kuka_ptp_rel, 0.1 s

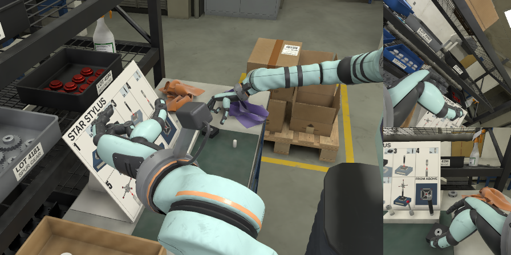R joints 13 58 -20 86 91 -33 39, 517 -365 927, 23 67 -71, 94 -33 0, 42, tips 13 2 105, 13 76 106, 5 36 62. L joints 26 75 17 108 -89 58 -109, 464 307 1399, 23 -97 2, -95 -23 20, 36, tips 13 -6 105, 13 -73 106, 5 -37 62. Torso joints 340. Base. Camera 284 649 1649, 24 -77 -59, -96 -28 -2

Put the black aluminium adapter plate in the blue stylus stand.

R: PTP_REL {A1 -0.01, A2 -0.18, A3 -0.05, A4 -0.18, A5 0.02, A6 0.11, A7 -0.27}
R: GRIP(37.5)
R: SET_middle({middle_x 0.0, middle_y -1.0, middle_z 0.7})
L: GRIP(22.4)
L: SET_thumb({thumb_x 0.0, thumb_y -2.2, thumb_z -0.1})
L: SET_index({index_x 0.0, index_y 2.8, index_z -0.2})
